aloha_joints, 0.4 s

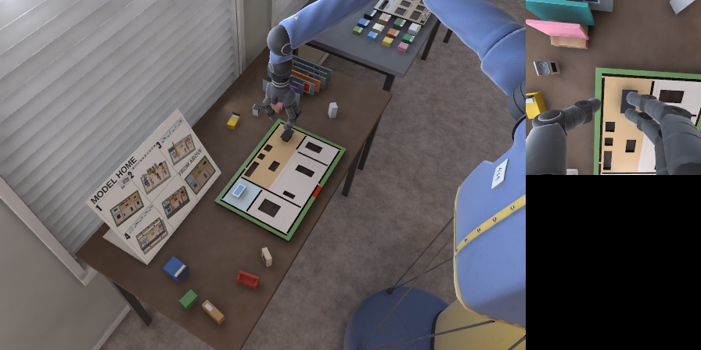R joints 99 55 -122 96 -66 4 -34, 733 -469 93, -4 1 -100, -96 27 5, 41, tips 0 -32 177, 15 31 178, -15 31 178. Torso joints 799. Base. Camera 526 592 1285, 14 -55 -82, -97 -26 1
[1.721, 0.955, -2.136, 1.674, -1.153, 0.072, -0.593, 0.27, 0.000, -0.032, 0.177, 0.015, 0.031, 0.178, -0.015, 0.031, 0.178, 0.799, 0.000, 0.000, 0.000]

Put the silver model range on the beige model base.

[1.704, 0.825, -2.169, 1.339, -1.181, 0.230, -0.769, 0.27, 0.000, -0.032, 0.176, 0.015, 0.030, 0.178, -0.015, 0.030, 0.178, 0.797, 0.000, 0.000, 0.000]
